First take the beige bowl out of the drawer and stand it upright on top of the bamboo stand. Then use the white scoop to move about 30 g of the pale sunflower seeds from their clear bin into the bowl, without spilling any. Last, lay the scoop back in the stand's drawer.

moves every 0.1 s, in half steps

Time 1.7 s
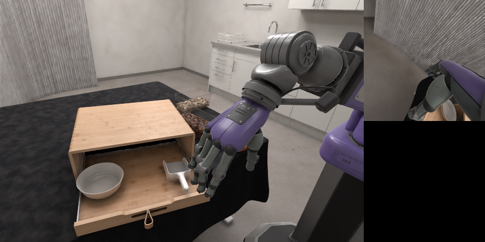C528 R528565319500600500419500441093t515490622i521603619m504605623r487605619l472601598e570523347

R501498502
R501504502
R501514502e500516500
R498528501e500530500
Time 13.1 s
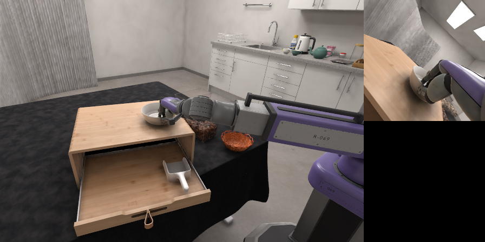C528 R487596431468585541447448567000t519541621i521556621m506549622r488548619l473552607e546570391

Rt501499500i499499500m503500500r500499500
Rt499499500r500500499l500501500
Rt499499500i499500500m501501500r500501500l500502500
Rt498499500m501501499r500502500
Rt498497500i500503501m501507501r500505500l500505501
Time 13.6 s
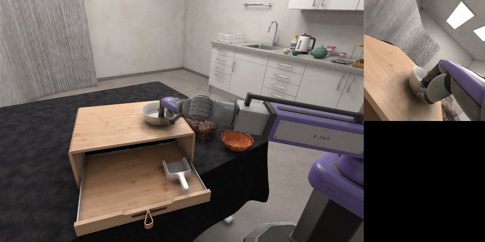C528 R487595431468585541447448567001t519537622i520557622m508551622r488549619l473554607e546570392

Rt496493500i500506501m500512500r500511500l499508501
Rt496488500i500509501m498518501r500514501l498514501
Rt497489500i500508501m498513500r500516501l500511500
Ri500508500l501507500
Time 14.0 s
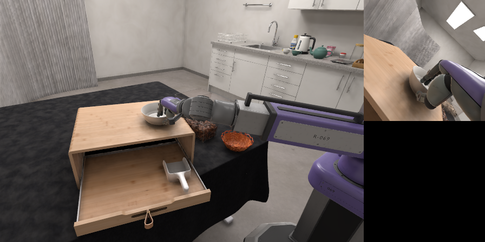C528 R487595431468585541447448567026t515526622i520567623m506568623r488566620l472567608e546570391

Rt500498500m498503500r500507500l501506500
Rm498502500l500505500
hold
hold
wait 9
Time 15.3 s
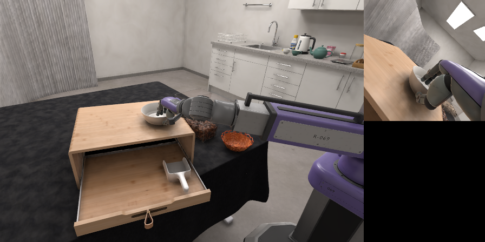C528 R487595431468585541447448567030t515525622i521571624m504570623r487571620l473572608e546570391

R509478495
R519460492497500500500
R546450500493500495500
R568454518491500492500
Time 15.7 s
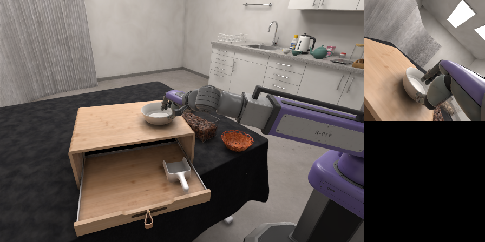C528 R494587431470587539446451568030t515525622i521571624m504570623r487571620l473572608e550563391

R572474550491500492500
R565494576489500493500
R550508593492500493500t500497500i501504500m500503500r500503500l500503500
R540512603493500495500i501504500
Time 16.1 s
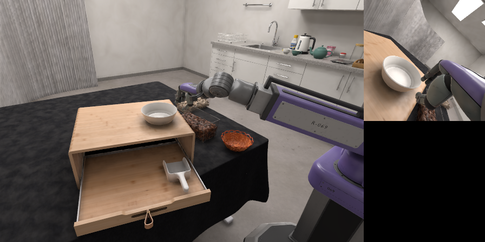C528 R506587447474591533443458571033t515524622i521572624m504571623r487572620l473574608e561559404

R531512605495500497500
R530514606498500497500i500501499
R530514606498500497500
R530516603498500497500i500499499
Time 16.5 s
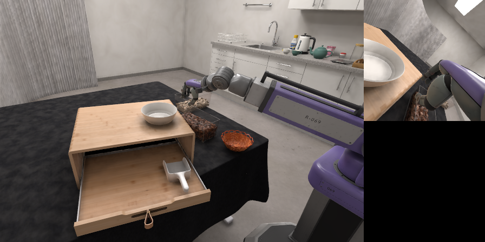C528 R513590470476593529442462572036t515522622i521574623m504573623r487573620l473575608e565559424

R530516603496500495500
R530516603496500495500
R533514604495500497500
R535514603495502497500
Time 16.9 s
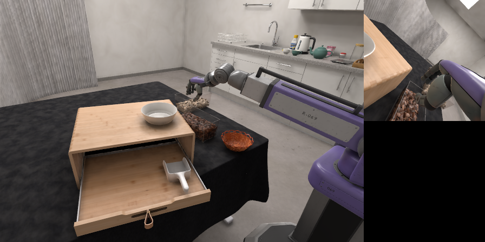C528 R519594492479594525441467573036t515522622i521573623m504573623r487573620l473575608e568561444

R535516603496502495500
R535518603496500495500
R535518603496500495500
R535516603495500497500
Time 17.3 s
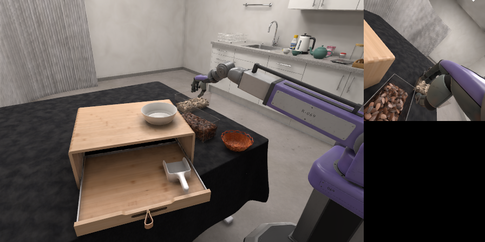C528 R527598514482596522439472574036t515522622i521573623m504573623r487573620l473575608e572562464

R533516601495500497500
R532518602496500495500
R532518602496500495500
R532516602496500495500
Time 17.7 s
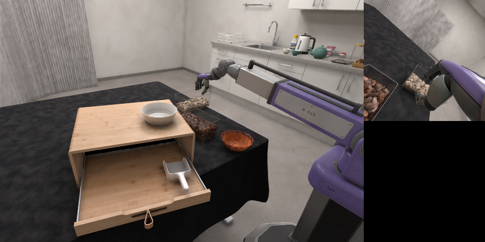C528 R533602536485597518438477575036t515522622i521573623m504573623r487573620l473575608e575563486

R532514602496500495500
R532516602495500497500
R532518602495500497500
R530520601496500495500
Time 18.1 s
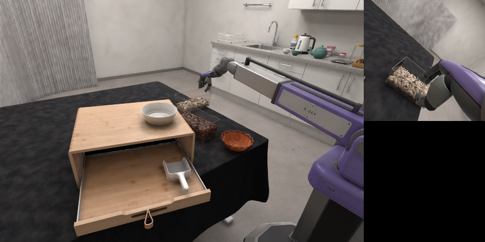C528 R540606559488598513437482576036t515522622i521573623m504573623r487573620l473575608e579564508

R529524592496500495500
R525528577496500495500
R518530552
R510528525
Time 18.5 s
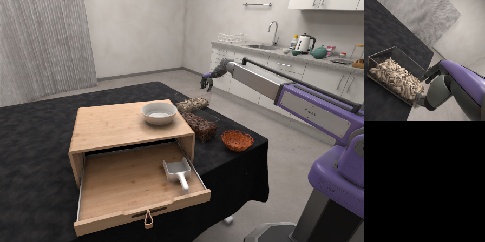C528 R545613573491599511437486576036t515522622i521573623m504573623r487573620l473575608e581568526

R503516508
hold
hold
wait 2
R499498496499500498500
